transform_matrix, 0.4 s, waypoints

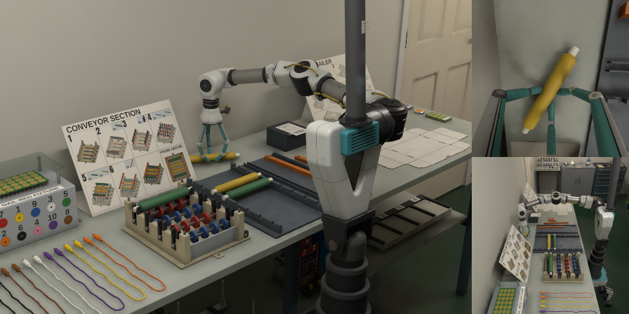R 752 -113 18, 0 0 -100, -89 46 0, 31, tips 0 -26 199, 15 12 198, -16 12 198. Base. Camera -1076 1393 1033, 69 -61 -39, -66 -75 1
matrix: -0.460 -0.888 -0.001 0.752 -0.888 0.460 -0.001 -0.113 0.002 0.001 -1.000 0.018; gripper: 0.031; thumb: 0.000 -0.026 0.199; index: 0.015 0.012 0.198; middle: -0.016 0.012 0.198
base: 0.000 0.000 0.000

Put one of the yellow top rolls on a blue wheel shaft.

matrix: -0.467 -0.884 0.003 0.752 -0.884 0.467 -0.001 -0.113 -0.001 -0.003 -1.000 0.078; gripper: 0.016; thumb: 0.000 -0.018 0.197; index: 0.011 0.007 0.196; middle: -0.012 0.007 0.197
